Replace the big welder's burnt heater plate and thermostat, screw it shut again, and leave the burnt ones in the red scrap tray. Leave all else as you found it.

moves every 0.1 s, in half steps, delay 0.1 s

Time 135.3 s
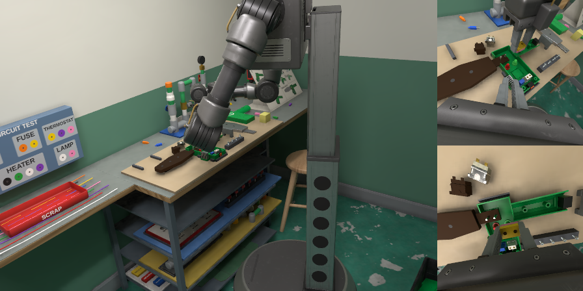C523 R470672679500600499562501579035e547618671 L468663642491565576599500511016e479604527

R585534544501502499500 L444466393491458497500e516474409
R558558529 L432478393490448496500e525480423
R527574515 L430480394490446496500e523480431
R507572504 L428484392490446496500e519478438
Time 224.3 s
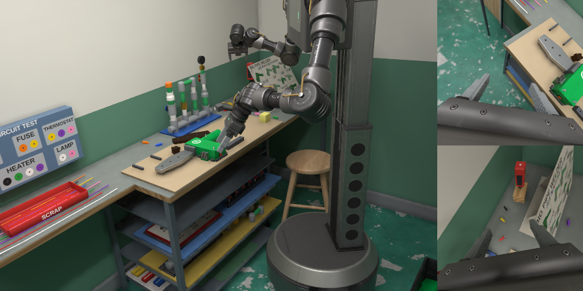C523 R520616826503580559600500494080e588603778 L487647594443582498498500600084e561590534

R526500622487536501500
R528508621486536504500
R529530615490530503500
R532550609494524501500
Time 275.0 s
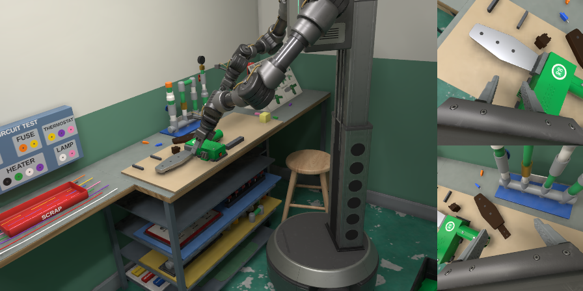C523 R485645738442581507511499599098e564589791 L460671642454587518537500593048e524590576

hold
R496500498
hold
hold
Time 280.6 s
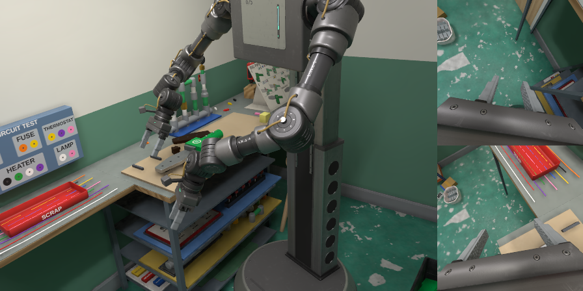C523 R418647598452582468445500584098e453590687 L448671511451587491482500598048e540590488

B500500434
L498500502 B500500428
B500500424
B500500419
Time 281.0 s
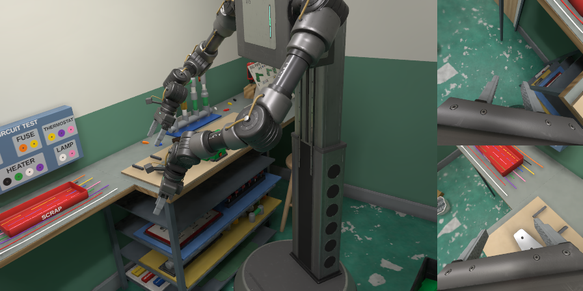C523 R420647625447582478462500593098e470589706 L432671534450587501501500600048e519590494

R502498502 B500500417
B500500413
B500500411
B500500412
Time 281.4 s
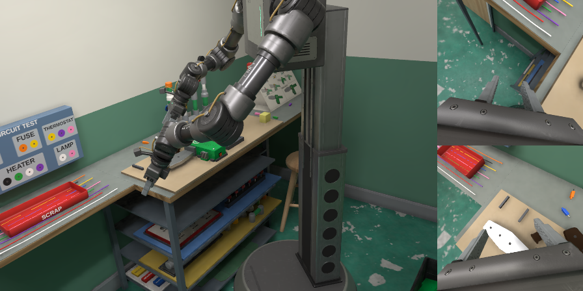C523 R429647658443582491485500599098e497589724 L419671567452587512525500597048e494590507

R500500500 B500499411
B500499411
B500499412
B500499413
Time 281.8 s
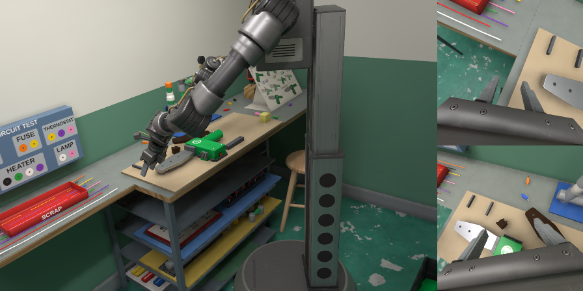C523 R444647686443582504507500600098e528589736 L414671599456587523546500589048e471590526

B500499419
B500499421
B499499426
B499499430
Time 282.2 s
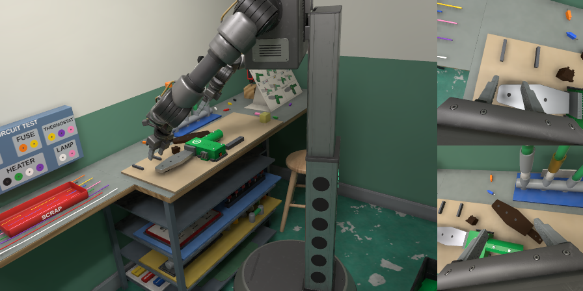C523 R469647713446582519533500594098e560589740 L418671637463587533567500574048e456590550

B500499435
B500499442
R498500499 L498500499 B500499449
B499499457
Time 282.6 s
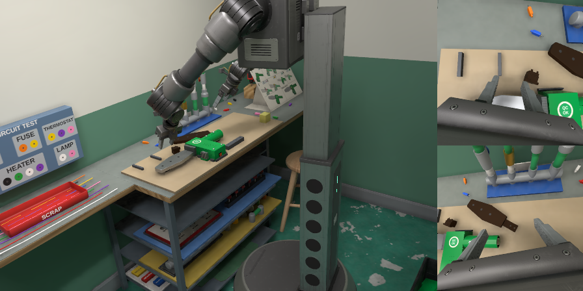C523 R491647728450582528549500587098e586589738 L426671662470587539579500561048e447590570

B500499463
B500499471
R498500499 L499500497 B500499478
B499499487
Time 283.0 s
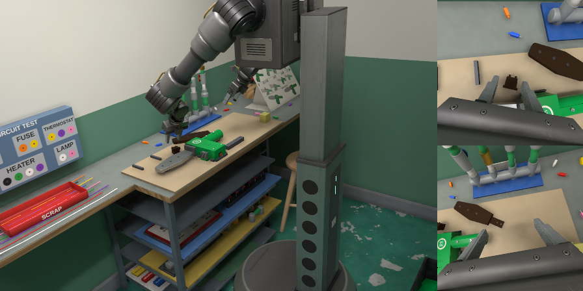C523 R503647734453582533558500582098e600589734 L432671675474587542585500553048e444590583

R496500498 L499500497
hold
hold
hold
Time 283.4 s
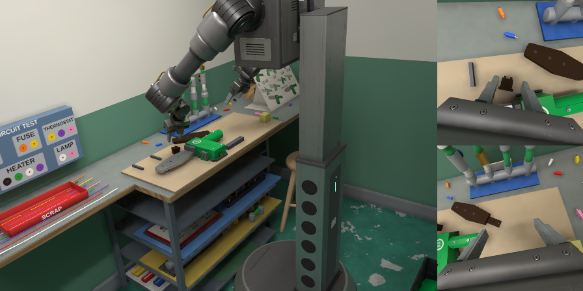C523 R505647735453582534559500581098e603590733 L433671677474587543586500551048e444590585

L500500500
hold
hold
L500504500 B500500500
L496528499
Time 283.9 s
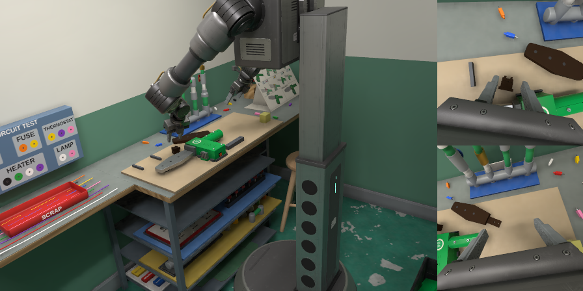C523 R505647735453582534559500581098e603590733 L433671677474587543586500551048e444590585

L494554500500502500500
L494570498
L496566499
L500542500
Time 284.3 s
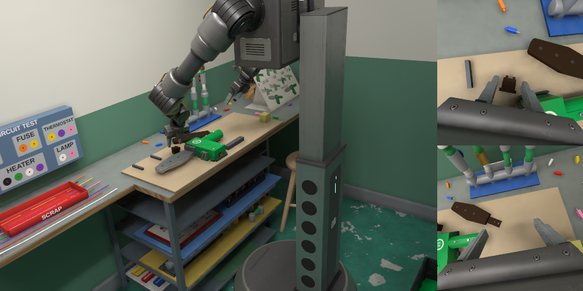C523 R505647735453582534559500581098e603590733 L432679677475587543586500551048e447592587

hold
L500502500
hold
L501500498500500500460
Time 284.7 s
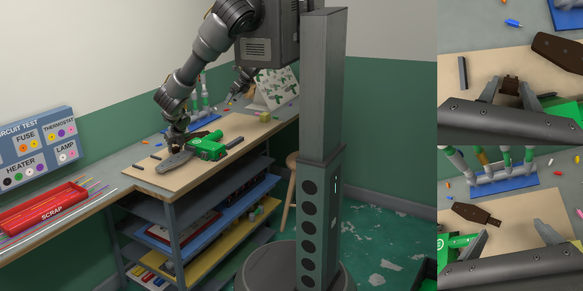C523 R505647735453582534559500581098e603590733 L432684677475587543586500550048e450594589

L500500500500500500460
L500500500500500500460
L500500500500500500464
hold
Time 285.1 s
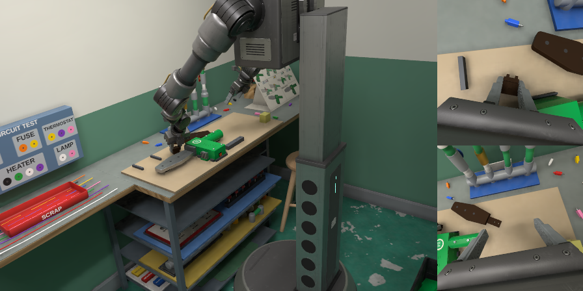C523 R505647735453582534559500581098e603590733 L432685677475587543586500550030e450594589

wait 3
R532506506499526497500 L500466500
R568512514497552497500 L500432496e464480471
R597518517493574495500 L494402478502496501500e448472447
R605520518493582495500 L489402452502490501500
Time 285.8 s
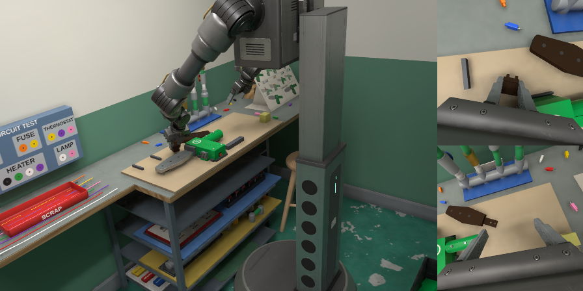C523 R510649736460583539570500571098e605591731 L432679677475587543586500551030e447592587

R612522517491588494500 L481416419504484501500
R618522517493590495500 L476438393504480501500
R620522514491590496500e522548386 L474456377505476504500e478486379
R617522515492590499500e517532410 L472458377505474504500e481480380
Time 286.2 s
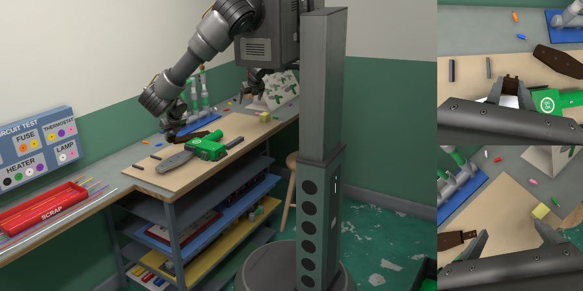C523 R530653740487586549597501525098e611606707 L429663664470586542582500558030e439589570

R616524512491588501500e510528416 L474458377505474504500e486476384
R613524513491590501500e509520430 L472460377503476503500e492472385
R612522511491590501500e505516435 L472458377503476503500e496466386
R611522508492588503500e499512444 L473460379503476503500e499462394
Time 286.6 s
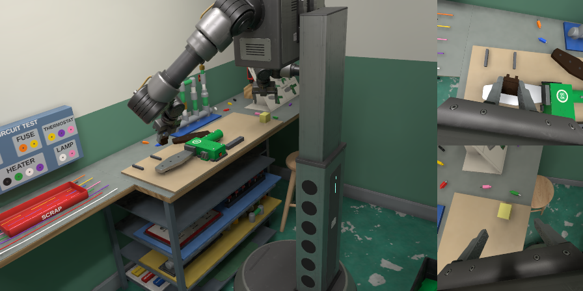C523 R549656742511589545597501475098e614611691 L425656644462584540572500569030e436585548

R609522507494588504500 L477464392503478503500e501460406
R609522507495590507500 L482470411503482503500
R607522508495590507500 L489482448
R607524508494590509500 L494492478
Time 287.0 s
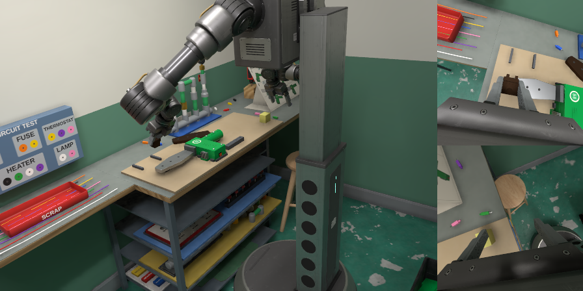C523 R572661744531592526563500422098e613613680 L420649620455582535561500579030e436578530

R605524508497588507500
R600524508499588508500
R600522510501588509500
R598522509503588510500
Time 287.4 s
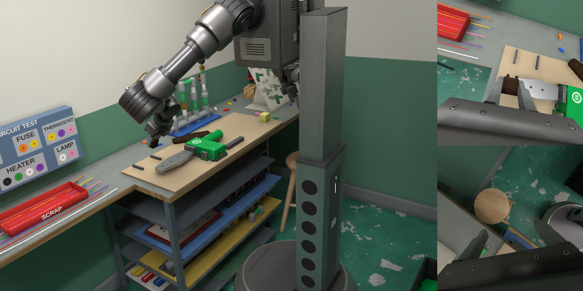C523 R592665745535594503510500401098e610615675 L419648617454582534559500581030e437576527

R597522511503588508500
R597522511503586508500
R584518512504578506500
R571516511505564504500
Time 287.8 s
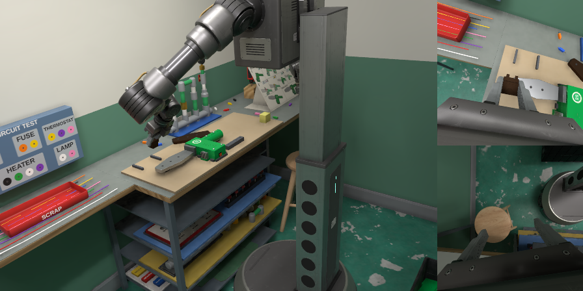C523 R610669747526596487455500411098e606616677 L419648617454582535559500580030e437576527

R542510508504540501500
hold
hold
hold
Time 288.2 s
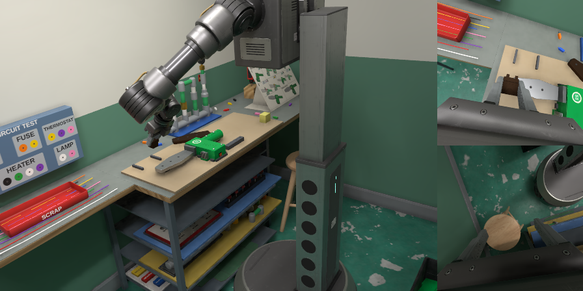C523 R620672748518597482430500429098e605616681 L419648617454582534559500580030e437576527

hold
B500500502
B500500508
B500500517
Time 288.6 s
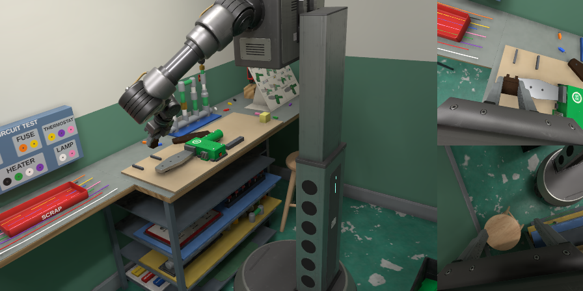C523 R619671748519597482430500428098e605616681 L419648617454582534559500581030e437576527

B500500527
R498498499 L499500497500498500500 B500500536
B500500544
L501500498 B500500552
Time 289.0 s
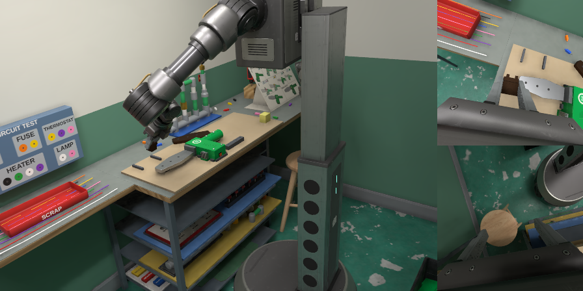C523 R610671752520597483435500424098e600616683 L419648608451582531554500584030e442576519

R497500501 L501500498 B500500559
B500500566
B500500572
L500500497 B500500576
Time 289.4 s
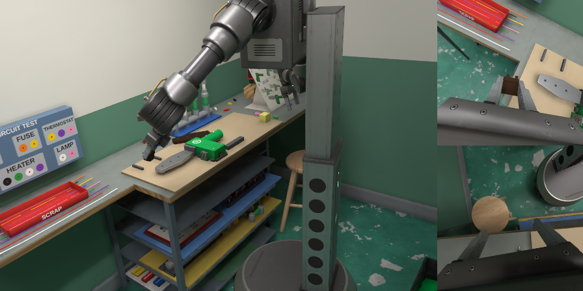C523 R588671757522597486447500415098e587616689 L420648588448582524541500591030e458576501

B501500581
L501498498 B501500584
R500500500 B500500586
B500500588
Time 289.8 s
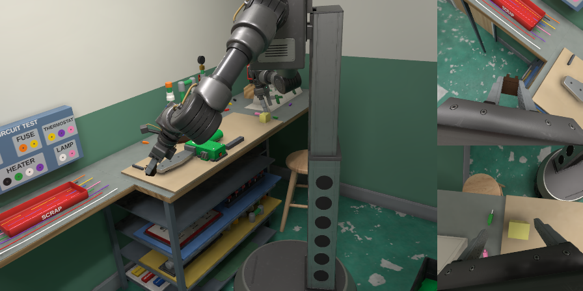C523 R554671760525597491466500406098e567616693 L426648557444582512520500598030e483576480

L502500499 B500500587
B500500588
B500500585
R500500500 B501500582
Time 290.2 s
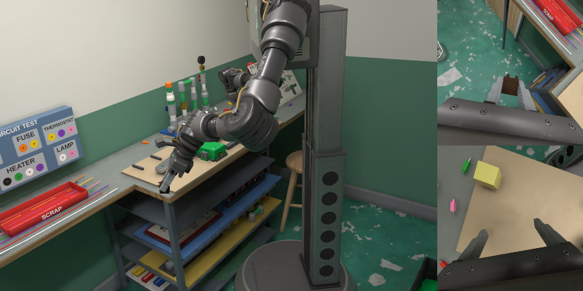C523 R511671752526596498494500400098e545616692 L445648522443582496492500600030e517576465

B501500579
B500500573
B500500568
L501498502 B500500562
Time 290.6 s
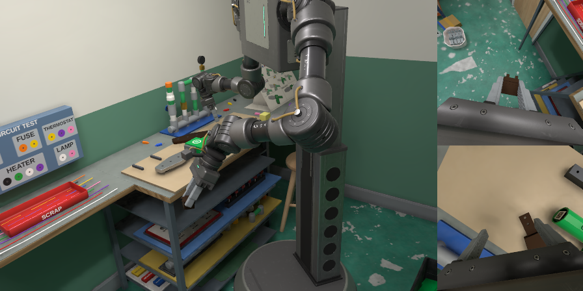C523 R479671737526596504516500401098e525616686 L466648498445582483470500595030e549576459

R502500502 B500500554
B500500547
B501500538
R502500502 L498500500 B501500530
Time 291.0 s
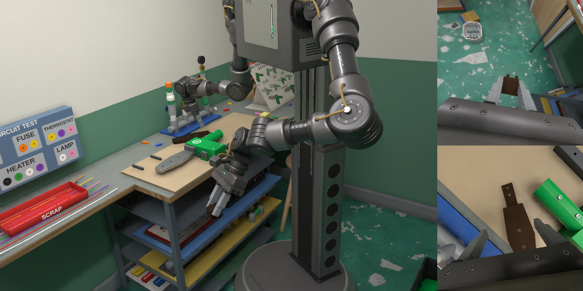C523 R459671722525596508532500405098e513616679 L484648485448582474455500589030e572576459

L498500500 B500500520
B500500511
R502500502 L498498502
hold
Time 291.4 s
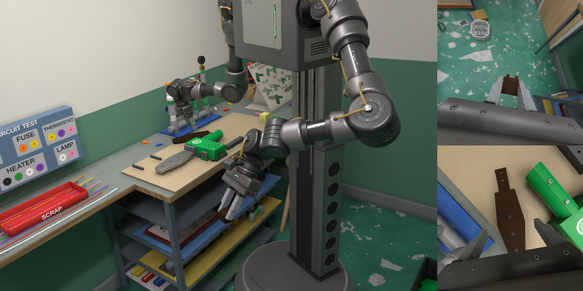C523 R452671716524596510538500407098e508616676 L492648480450582471450500586030e581576460

hold
hold
hold
hold
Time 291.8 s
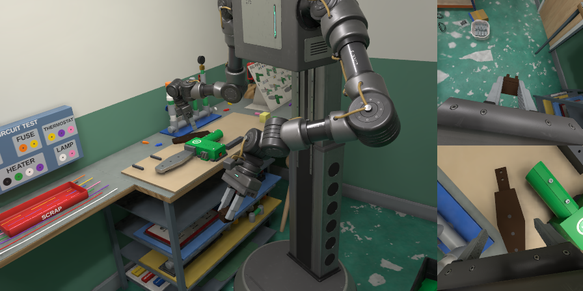C523 R452671716524596510538500407098e508616676 L491648480450582471449500586030e581576460

R510522506500502500500
R518544509500504500500
R518560507500504500500
R510560506
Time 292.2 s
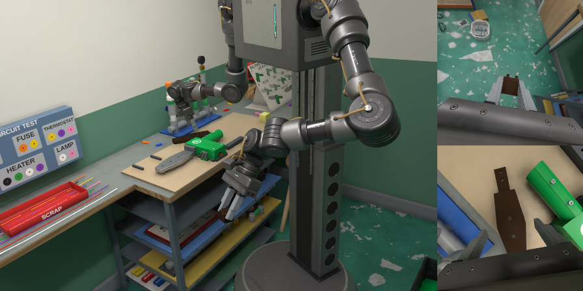C523 R454675717524596510537500407098e509616675 L492648480450582471449500586030e581576460

R502558502
R500552500
R498532500
R500514500
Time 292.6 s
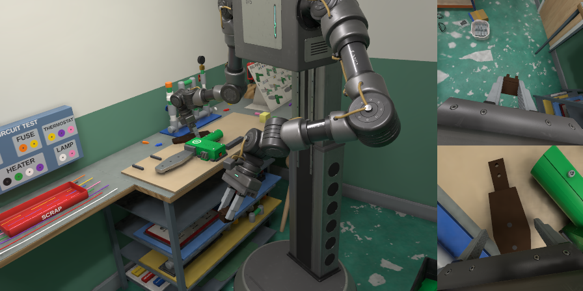C523 R455686717525596509536500407098e507616674 L492648480450582471449500586030e581576460

hold
hold
R502500500500500500460
R500500500500500500460
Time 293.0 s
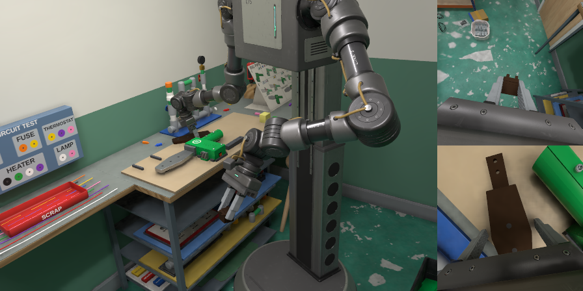C523 R455688717524597510536500407098e507616674 L492648480450582471449500586030e581576460

R500500500500500500460
hold
R500500500500500500460
R500500500500500500490
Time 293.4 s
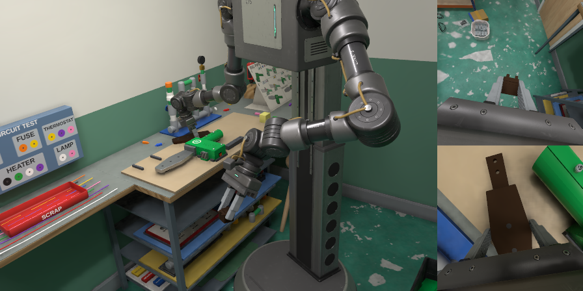C523 R455688717524597510536500407079e507616674 L492648480450582471449500586030e581576460

R500500500500500500490
R500500500500500500490
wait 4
R500470500 L483502531500504500500
R500438498 L464504563500510498500
R494412484500490502500 L449504594502516498500
R485414462500478500500 L443504602502516496500e421546540
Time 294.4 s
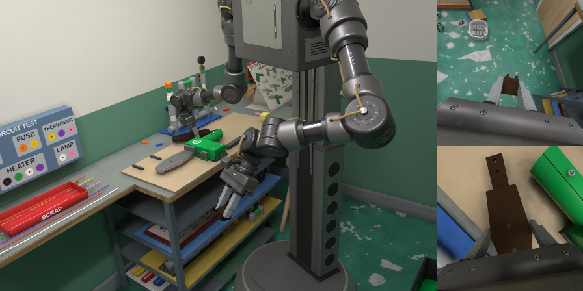C523 R455683717524597510536500407079e508616674 L489648485450582472452500588030e577579462

R474432429500460500500 L441506610502518496500e413546549
R465462405500448498500 L439508610502518496500e412544555
R459486389498440500500 L441508610502518498500e420542560
R459492387498436500500 L439506610502518498500e420540566
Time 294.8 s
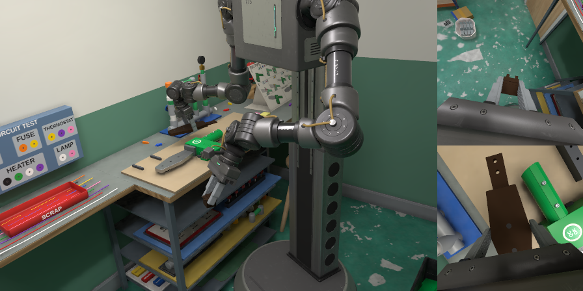C523 R451671706522597515555501417079e513616674 L478649505449583479462500592030e562588470

R459492387498436500500 L441506610500518498500e420534570
R457492385500436500500 L441506610500518496500e418528575
R457492387500438500500 L441506610500518496500e420522574
R455492385498436500500 L441506610502518496500e422514574
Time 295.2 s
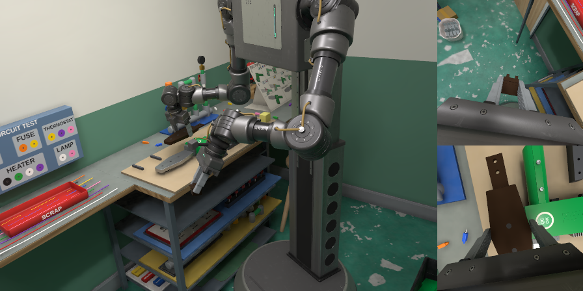C523 R443670685514596522584500446079e513617672 L466650525448584485473500596030e547594483

R457492385498436500500 L441506610502518498500e424508574
R457490387498438502500 L441504608502518498500e426500574
R461492399500446502500 L441504608500518498500e424494576
R467492417498454502500 L443504608500518496500e426488578
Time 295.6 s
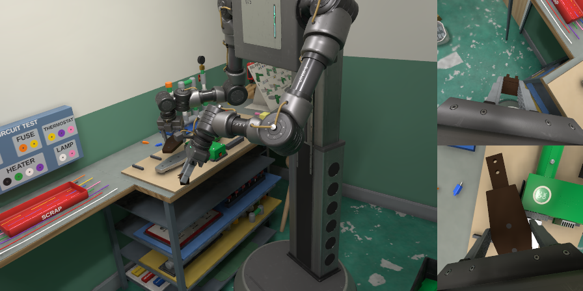C523 R436669667506596526598500479079e507617671 L456652543449585491483500598030e533596497

R480494451498472500500 L451504596500514498500e436486570
L460502577502512498500
R498496496 L479502545
R502496498
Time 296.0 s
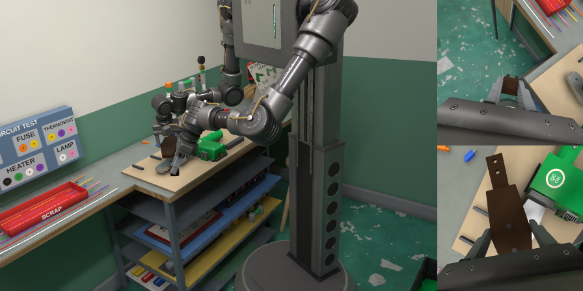C523 R431669653499597526600500505079e503617669 L446653562450586496493501600030e520594511

L502500502
hold
hold
hold
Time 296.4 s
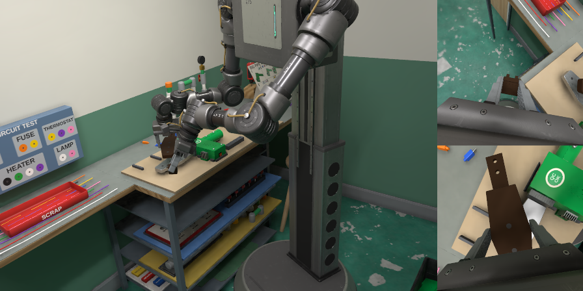C523 R431669653499597526600500505079e503617668 L444653566450587498495500600030e519594512

B500500501
R500496500 B500500505
B500500514
B500500524
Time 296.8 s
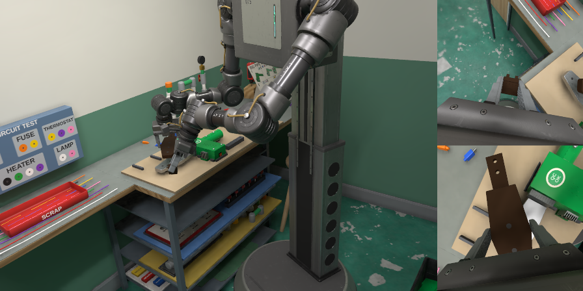C523 R430669653499597525600500505079e503617668 L444653566450587497495500600030e519594512

R500496496 L502500496 B500500535
B500500544
B500500553
R502494496 L502498498 B500500560
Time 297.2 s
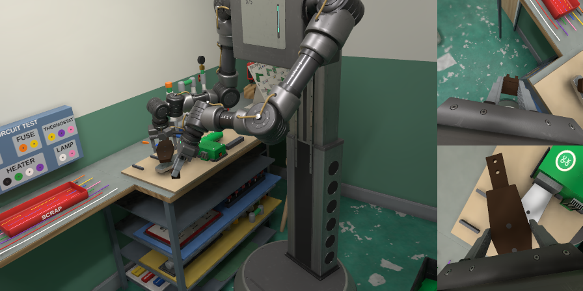C523 R426669641496597525599500514079e497617663 L448653556451587493486500599030e528594509

B500500567
B500500573
R500496498 B500500579
B500500582
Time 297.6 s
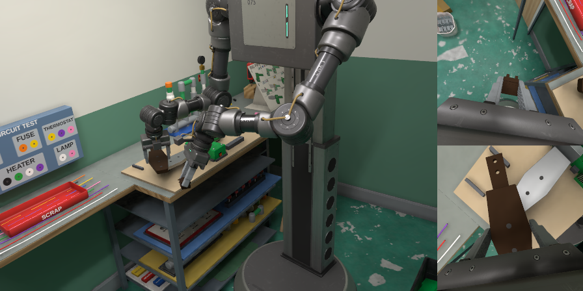C523 R422669615492597524595500532079e487617650 L459653536453587484468500595030e546594504

L503498499 B500500584
B500500587
B500500587
B500500585
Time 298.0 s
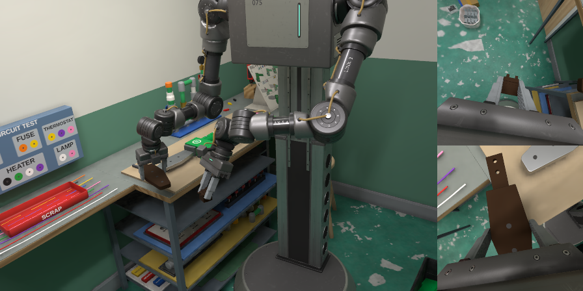C523 R423669582486597522585500553079e478617631 L478653513458587473446500584030e570594504

B500500584
B500500579
B500500574
B500500567
